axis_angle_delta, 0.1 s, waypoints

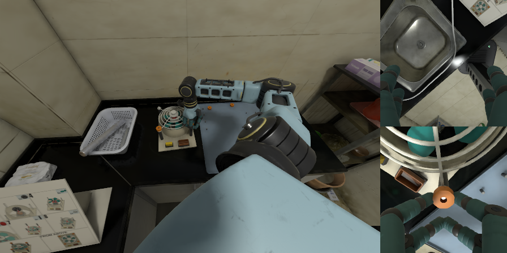R 374 -386 114, -15 -1 -99, 2 -100 0, 19, tips 18 -18 130, 19 18 131, -19 5 126, -19 -5 126. L 231 392 369, 0 0 -100, 0 -100 0, 112, tips 19 66 131, 19 -66 131, -19 -66 131, -19 66 131. Base. Head -48 51. Camera 102 -56 638, 42 -46 -78, -74 -67 0

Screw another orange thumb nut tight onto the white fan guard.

right position: 0.3 1.0 0.1; rotation: 0.00 0.00 -1.00 32.5; gripper: 0.4; thumb: 0.0 2.4 -1.2; index: 0.0 -3.5 -2.0; middle: 0.0 -2.0 -1.4; ring: 0.0 2.0 -1.4
left position: 0.0 0.0 0.0; rotation: 0.20 -0.98 -0.01 0.1
base: 0.0 0.0 0.0
head: 0.4 0.0
